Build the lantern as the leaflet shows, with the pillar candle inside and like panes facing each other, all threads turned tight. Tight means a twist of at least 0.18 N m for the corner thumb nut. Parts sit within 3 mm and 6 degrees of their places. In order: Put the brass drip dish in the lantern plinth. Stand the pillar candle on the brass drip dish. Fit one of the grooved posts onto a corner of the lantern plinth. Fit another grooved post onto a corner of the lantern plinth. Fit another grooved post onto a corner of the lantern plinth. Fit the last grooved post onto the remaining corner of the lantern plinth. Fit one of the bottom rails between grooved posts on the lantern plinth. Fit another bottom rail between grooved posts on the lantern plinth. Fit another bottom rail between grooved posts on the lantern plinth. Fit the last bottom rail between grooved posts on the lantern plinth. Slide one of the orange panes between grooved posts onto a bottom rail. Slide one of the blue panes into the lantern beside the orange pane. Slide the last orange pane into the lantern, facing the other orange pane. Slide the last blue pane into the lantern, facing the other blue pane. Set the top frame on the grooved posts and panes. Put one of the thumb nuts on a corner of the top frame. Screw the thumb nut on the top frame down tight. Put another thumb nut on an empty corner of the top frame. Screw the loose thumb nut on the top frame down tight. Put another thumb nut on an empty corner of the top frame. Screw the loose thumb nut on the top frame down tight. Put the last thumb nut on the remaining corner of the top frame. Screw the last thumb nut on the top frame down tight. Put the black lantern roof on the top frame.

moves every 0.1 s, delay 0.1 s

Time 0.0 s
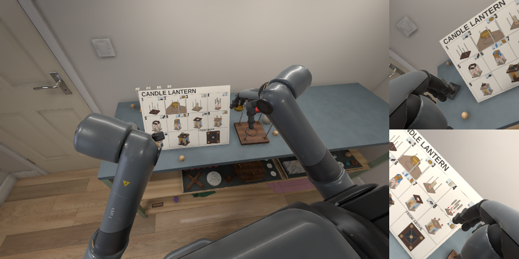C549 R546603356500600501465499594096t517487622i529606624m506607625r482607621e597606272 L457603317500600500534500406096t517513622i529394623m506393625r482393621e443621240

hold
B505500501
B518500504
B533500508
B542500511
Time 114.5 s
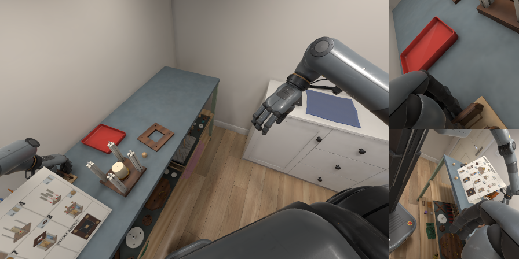C549 R567600340500600500413500450064t517506624i527587625m506587625r484587621e620562276 L346672330482597485462479410008t517466624i525440625m506442624r487444622e389571261

Lm500503499r500503499
hold
Lr500504498
Li500505499
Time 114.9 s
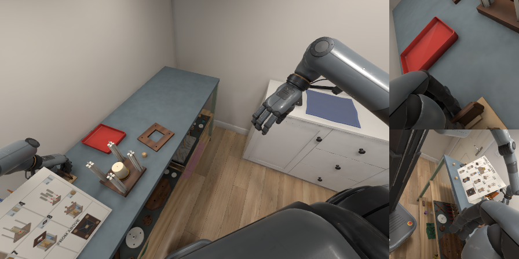C549 R567600340500600500413500450064t517506624i527587625m506587625r484587621e620562276 L346672330482597485462479410005t517464623i524442624m506442624r487444622e389571261

hold
L500498500
L499491500
L499484500
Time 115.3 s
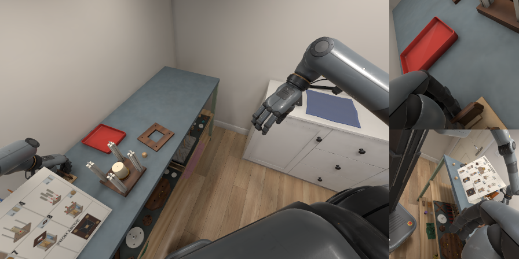C549 R567600340500600500413500450064t517506624i527587625m506587625r484587621e620562276 L346672330482597485462479410005t517464623i524442624m506442624r487444621e388569260

L500483499
L501485500e494484497
L500491500e498490501
hold
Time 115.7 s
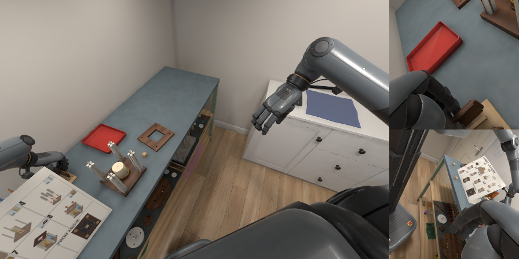C549 R567600340500600500413500450064t517506624i527587625m506587625r484587621e620562276 L346666330482597485462479410005t517464623i524442625m506443624r487445621e385563259

hold
Lr500501500
hold
Le498503495
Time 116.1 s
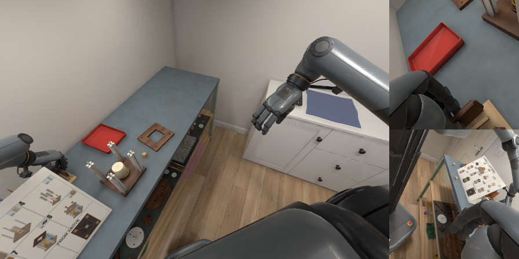C549 R567600340500600500413500450064t517506624i527587625m506587625r484587621e620562276 L346665330482597485462479410005t517464623i524442625m506443624r487445621e385562259

Le495508489
Le495511487
Le496511488
Lr500503499e497512488
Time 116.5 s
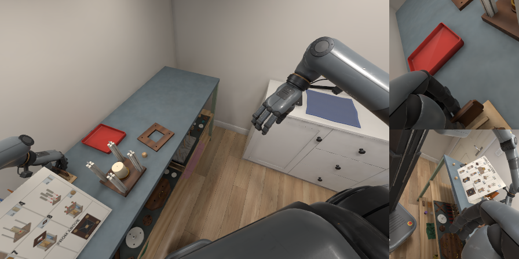C549 R567600340500600500413500450064t517506624i527587625m506587625r484587621e620562276 L346665330482597484462479410005t517464623i524442625m506443624r487445621e384565255

Le498514488
Le499515489
Le500515490
L499500500e502516491
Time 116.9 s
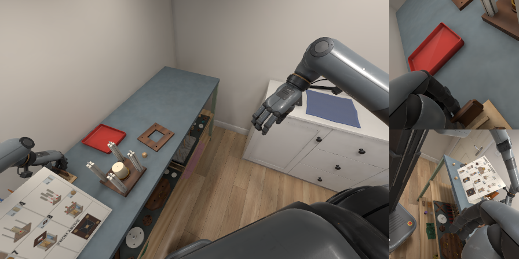C549 R567600340500600500413500450064t517506624i527587625m506587625r484587621e620562276 L346665330482597484462479410005t517464623i525442625m506443624r487445621e383573249

Le504517492
Le505516493
L500500499e505518494
Le507519495
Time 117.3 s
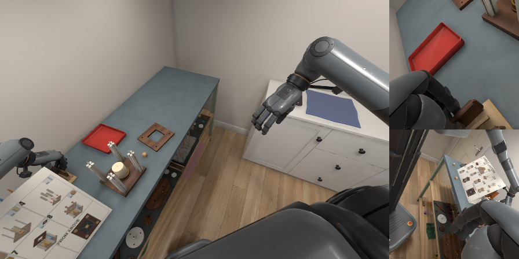C549 R567600340500600500413500450064t517506624i527587625m506587625r484587621e620562276 L346665330482597485461479410005t517464623i525442625m506443624r487445621e385581246

Le508517497
L499500499
hold
L500500500
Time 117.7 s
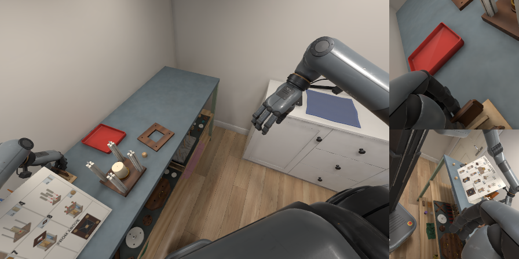C549 R567600340500600500413500450064t517506624i527587625m506587625r484587621e620562276 L346665330482597485461479410005t517464623i525442625m506443624r487445621e387585246

hold
hold
L500487500500499500500t501488497i499507498m500503499
L499473500500498500500t502479492i499513495m500506498r500504498
L499456500501497500500t503471487i499517492m500508496r500505498
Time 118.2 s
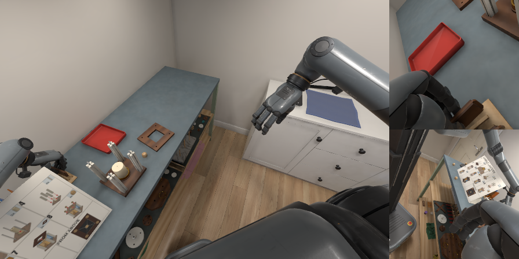C549 R567600340500600500413500450064t517506624i527587625m506587625r484587621e620562276 L346661330482597484462479410005t517463623i525442625m506443624r487445621e385583242

L501444501501495500500i499518492
L502437502501493500500t503471486i499518492m500509496
L503436503500492499500
L505436506501489499500
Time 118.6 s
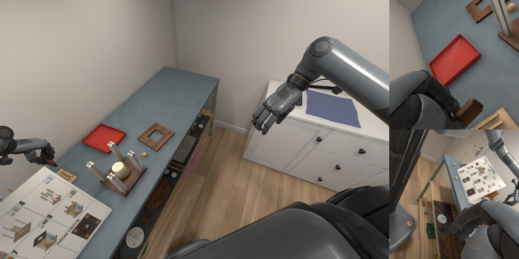C549 R567600340500600500413500450064t517506624i527587625m506587625r484587621e620562276 L347636331484597485470480407003t517462623i524442624m506444624r487446621e378574235

L509437508502486499500
L516440510502481499500
L522446511503475499500
L529462511503471500500
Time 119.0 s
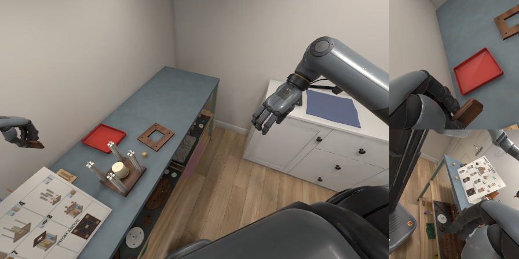C549 R567600340500600500413500450064t517506624i527587625m506587625r484587621e620562276 L352609334489598484494483402003t517462623i524442625m506444624r487446621e376566232

L534480510504469500500
L539497508504468501500
L541509505504468501500
L543518502504468501500
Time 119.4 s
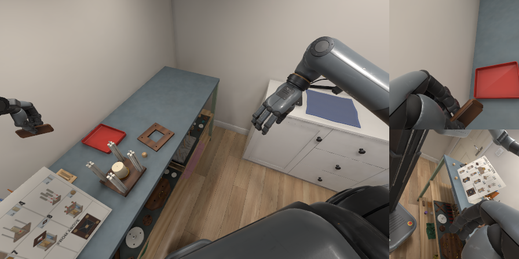C549 R566600340500600500413500450064t517506624i527587625m506587625r484587621e620562276 L366602338494599486534488407003t517462623i524442625m506444624r487446621e376567233

L545524499503467502500
L548530497503468502500
L550534497503471502500
L545534498501481502500
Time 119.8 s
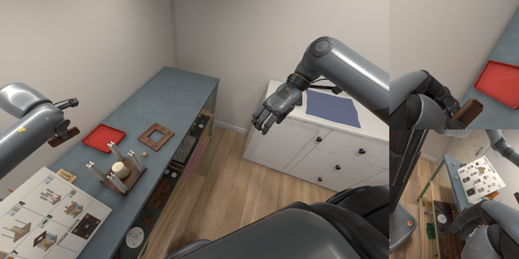C549 R567600340500600500413500450064t517506624i527587625m506587625r484587621e620562276 L386612338498599489575495434003t517462623i524442625m506444624r487446621e381577240

L537531499500491501500
L526525499
L516517500
L507509500
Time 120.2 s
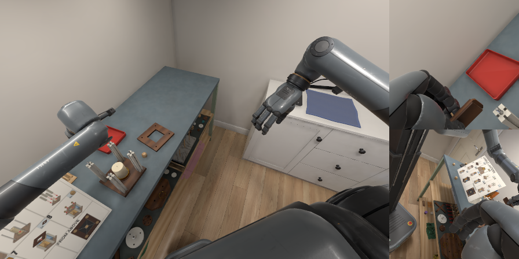C549 R566600340500600500413500450064t517506624i527587625m506587625r484587621e620562276 L402626337497599490586497449003t517462623i524442625m506444624r487446621e388587246

L502503500
hold
hold
L500505499502501502500
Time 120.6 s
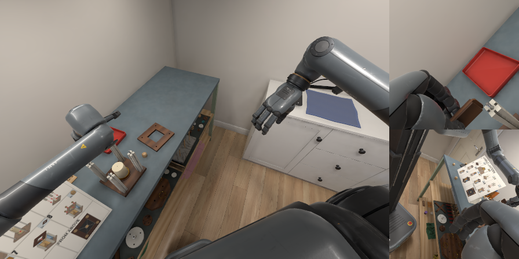C549 R567600340500600500413500450064t517506624i527587625m506587625r484587621e620562276 L404628337498599490586497448003t517462623i524442625m506444624r487446621e389588246

L499510499503502503500e498500494
L499512498503502503500e498500495
L500512499
L500510499501501501500
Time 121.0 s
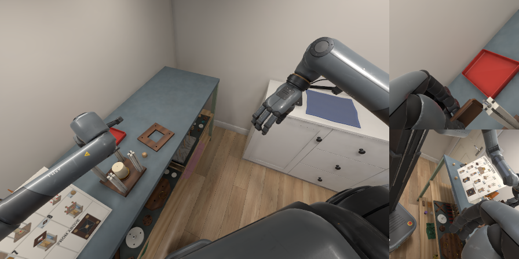C549 R567600340500600500413500450064t517506624i527587625m506587625r484587621e620562276 L404633337494600494584502446003t517462623i524442625m506444624r487446621e389589244

L500507500
L500504500
hold
hold
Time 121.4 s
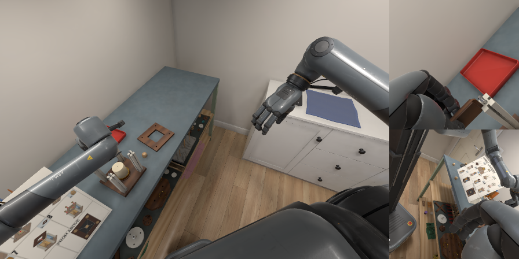C549 R567600340500600500413500450064t517506624i527587625m506587625r484587621e620562276 L404635337493600494584503446003t517462623i524442625m506444624r487446621e389589244

L500508500t503474488i499517493m500508496
L500517500t502478491i499515495m500507497
L500525500t502481492i499513495m500506497r500504498
L500531500t501482493i499513495
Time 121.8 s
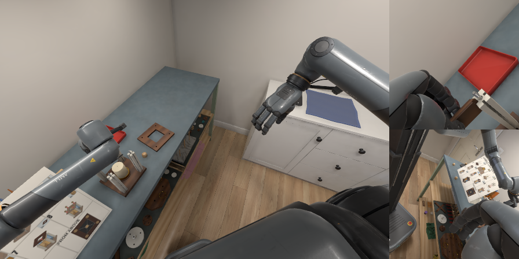C549 R567600340500600500413500450064t517506624i527587625m506587625r484587621e620562276 L404642337493600494584503446003t517462623i525442625m506444624r487446621e390592243

L500534500t501484494i499512495m500505497
L501533500t501484495i499511496m500505498r500503499e506507500
L500526500499500497500t501485495i499510496r500502499
L499519500498500495500
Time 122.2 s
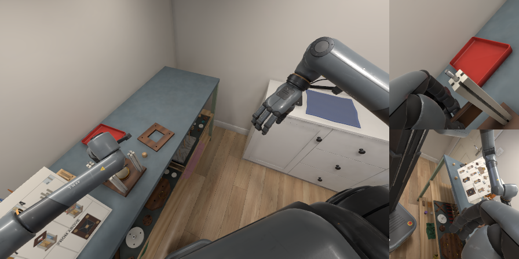C549 R567600340500600500413500450064t517506624i527587625m506587625r484587621e620562276 L404655337494600494584502446004t517463623i524442625m506444624r487446621e392595243

L499513500497500494500t501485495m500504498
L499507500497500493500t501486495i499509497
L499505501497500492500
L499505500497500492500
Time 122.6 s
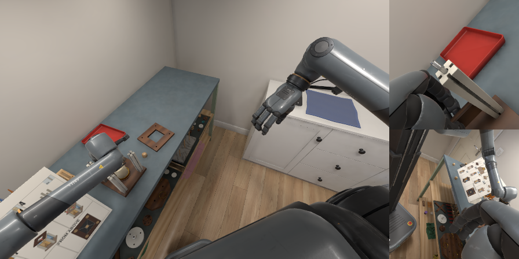C549 R567600340500600500413500450064t517506624i527587625m506587625r484587621e620562276 L404660337504599489584491446004t517463623i524442625m506444624r487446621e393596243

L499506501497500493500
L499507500496500493500
L500508500496500493500
L500511500497500493500
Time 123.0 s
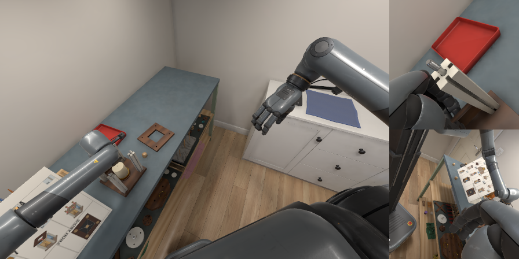C549 R567600340500600500413500450064t517506624i527587625m506587625r484587621e620562276 L403663337516597483582478447004t517463623i525442625m506444624r487446620e394596244

L500514500498500494500r500501500
L500515500498500496500
L501515500498500497500
L501513499
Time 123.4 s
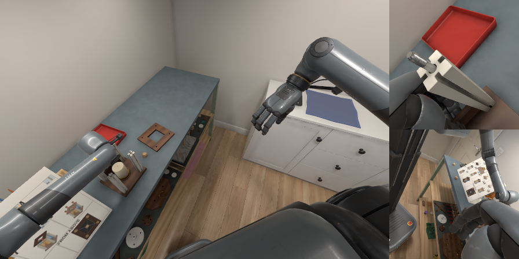C549 R567600340500600500413500450064t517506624i527587625m506587625r484587621e620562276 L403669337522595481580471448005t517464623i524442625m506444624r487447621e396597246

L502508499
L502504499
hold
hold
L500500500500500500500
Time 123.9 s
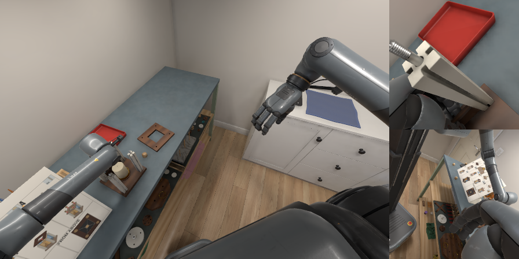C549 R567600340500600500413500450064t517506624i527587625m506587625r484587621e620562276 L403670337523595481580470448005t517464623i524442625m506444624r487447621e396598246

hold
hold
hold
L500500500
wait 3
Lt500489497i500506498m500502500
Lt500497499i500502499m500501500
Lt500501500i500499500m500499500r500499500
Lt500501500i500498500m500498500r500498500
Lt500501500i500498500m500497500r500497500
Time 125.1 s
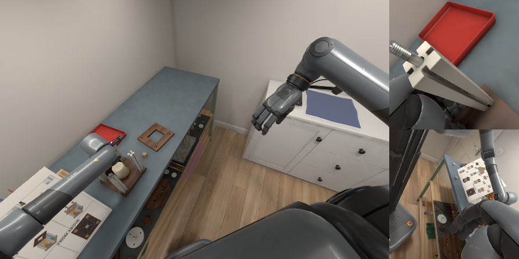C549 R567600340500600500413500450064t517506624i527587625m506587625r484587621e620562276 L403670337523596481580471448008t517466624i525441625m506443624r487446621e396598246

Lt500502500i500498500m500497500r500497500
Lt500504500i500496500m500496500r499493500
Lm500496500r499492500
hold
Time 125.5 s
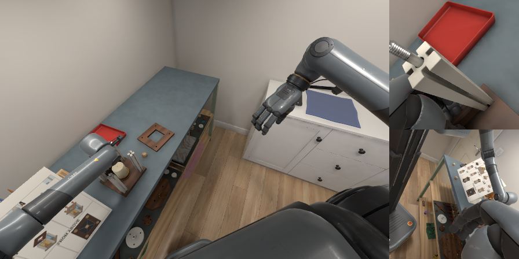C549 R567600340500600500413500450064t517506624i527587625m506587625r484587621e620562276 L403670337523595481580470448015t517469624i525437625m506439624r486439621e396598246

hold
Lm500499501
hold
L500497500
L501487499
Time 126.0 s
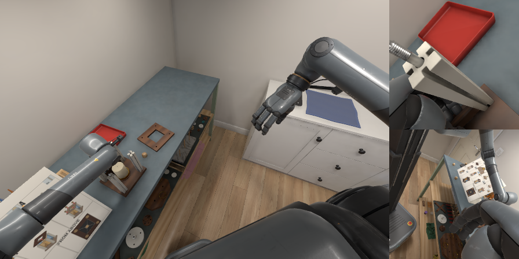C549 R567600340500600500413500450064t517506624i527587625m506587625r484587621e620562276 L403670337523595481580470448018t517470624i525436625m506437625r486436621e396598246

L501475499
L500464500
L500457500
L500454500
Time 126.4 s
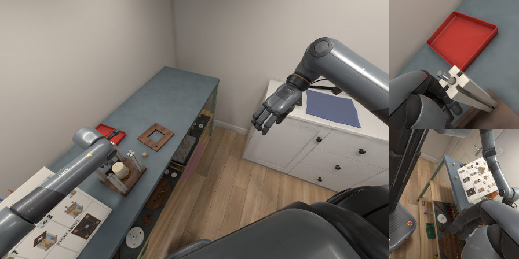C549 R567600340500600500413500450064t517506624i527587625m506587625r484587621e620562276 L403655337523596481580471448018t517470624i525436625m506437625r486436621e392594244

L499454500e489484502
L499454500e490483504
L500458500e492485504
L500467500
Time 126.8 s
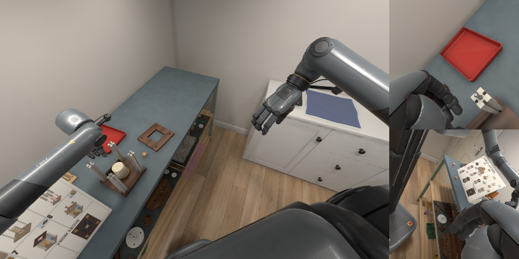C549 R567600340500600500413500450064t517506624i527587625m506587625r484587621e620562276 L403636337523596481580471448018t517470624i525436625m506437625r486436621e388588245

L500478500
L500488501
L500497500
hold
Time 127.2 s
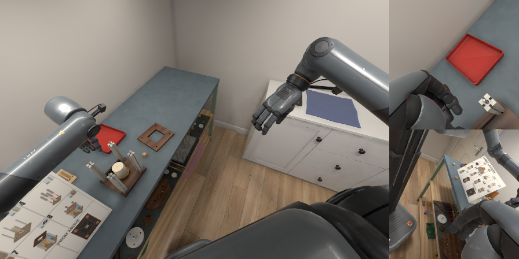C549 R567600340500600500413500450064t517506624i527587625m506587625r484587621e620562276 L403630337523595481580471448018t517470624i525436625m506437625r486436621e387586246

hold
L500500500
L501500501500501500500e492483502
Le485467503
Le485462504
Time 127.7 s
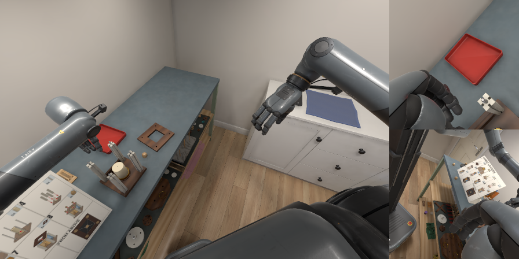C549 R567600340500600500413500450064t517506624i527587625m506587625r484587621e620562276 L403630337522595480580471448018t517470624i525436625m506437625r486436621e386583246

Le488463504
L500499500e491463505
Le494464506
Le497464508
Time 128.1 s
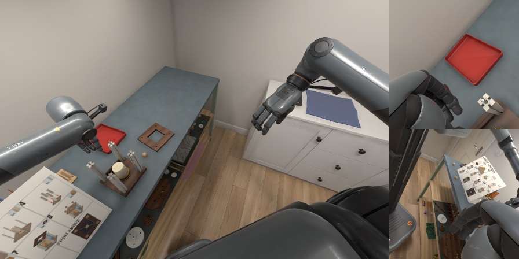C549 R567600340500600500413500450064t517506624i527587625m506587625r484587621e620562276 L403630337523595480580470448018t517470624i525436625m506437625r486436621e381566248

Le499467507
L500500500500501500500e501468508
Re500500500 Le504468509
Le506467510
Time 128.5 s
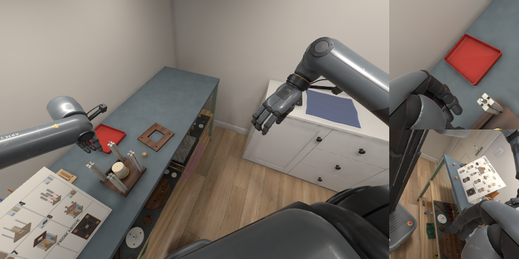C549 R567600340500600500413500450064t517506624i527587625m506587625r484587621e620562276 L403630337523595480580470448018t517470624i525436625m506437625r486436621e380551252

Le508469511
Le510469511
Le512470512
Le514471512
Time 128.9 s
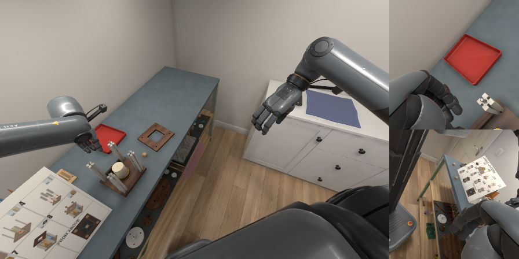C549 R567600340500600500413500450064t517506624i527587625m506587625r484587621e620562276 L403630337523595481580470448018t517470624i525436625m506437625r486436621e385534257

L500500500499500501500e517472514
Le519472514
Le516478510
hold
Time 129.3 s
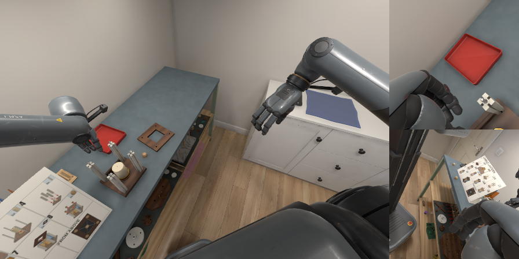C549 R566600340500600500413500450064t517506624i527587625m506587625r484587621e620562276 L403630337523595480580470448018t517470624i525436625m506437625r486436621e392523263

L499500499
hold
hold
L499489500500503500500
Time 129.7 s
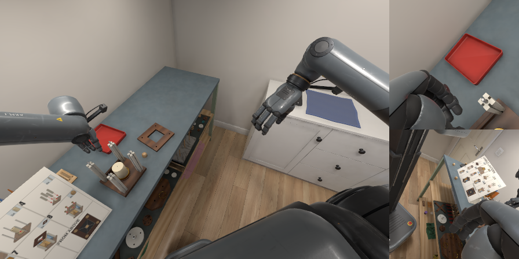C549 R567600340500600500413500450064t517506624i527587625m506587625r484587621e620562276 L403630337523595480580470448018t517470624i525436625m506437625r486436621e393522263

L497475499500506500500e491495484
L492459497500510501500
L486449494500516502500
L478446491500522502500
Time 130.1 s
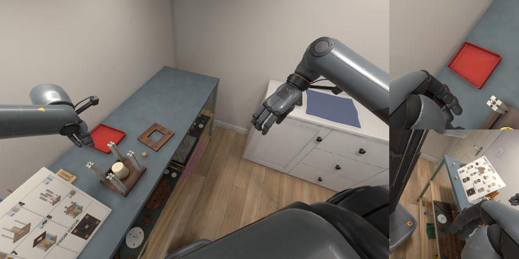C549 R566600340500600500413500450064t517506624i527587625m506587625r484587621e620562276 L399613336518596477571472436018t517470624i525436625m506437625r486436621e388517252

L471450488500526501500
L467459487500528501500
L465469486500530502500e491498465
L464478486500531502500e492502469
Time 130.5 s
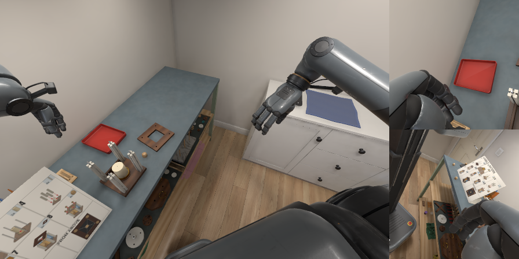C549 R567600340500600500413500450064t517506624i527587625m506587625r484587621e620562276 L387596331507596474544474414018t517470624i525436625m506437625r486436621e384515239

L465486487501531502500e493506475
L465495488501531502500e494508481
L465501489501532502500e495509488
L463511489501532501500e495510495
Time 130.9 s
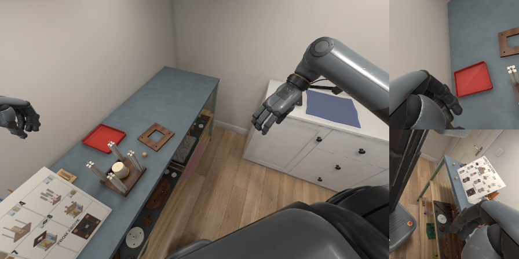C549 R567600340500600500413500450064t517506624i527587625m506587625r484587621e620562276 L369592325490597477495477403018t517470624i525436625m506437625r486436621e380518226

L461520492502530500500
L461533495501522500500
L464545497501514500500
L470553499501507500500
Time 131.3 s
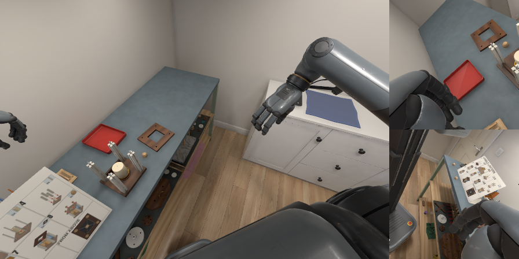C549 R567600340500600500413500450064t517506624i527587625m506587625r484587621e620562276 L352606322484597484463479410018t517470624i525436625m506437625r486436621e378525231

L477557500e498523524
L484559501e500524524
L488560501e500530524
L492561500e501534521
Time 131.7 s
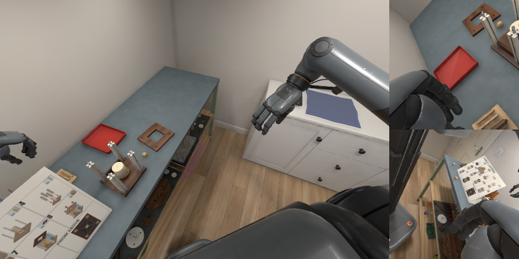C549 R567600340500600500413500450064t517506624i527587625m506587625r484587621e620562276 L345628322483597485461479410018t517470624i525436625m506437625r486436621e377533239

L495561500e502538521
Re500499500 L498555500e505537518
L500546500e505534514
L500532500e505525510
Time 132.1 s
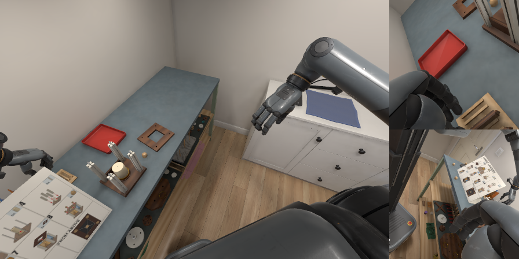C549 R567600340500600500413500450064t517506624i527587625m506587625r484587621e620561276 L342655322483597485461479410018t517470624i525436625m506437625r486436621e379553249

L501520500
L501510500500500500500
hold
hold
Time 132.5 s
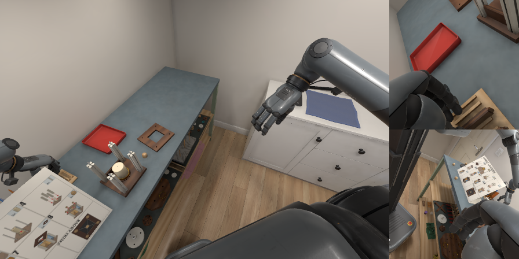C549 R567601340500600500413500450064t517506624i527587625m506587625r484587621e620562276 L342661322483597484461479410018t517470624i525436625m506437625r486436621e381559251

hold
hold
L500507499
L500515499
L500520498
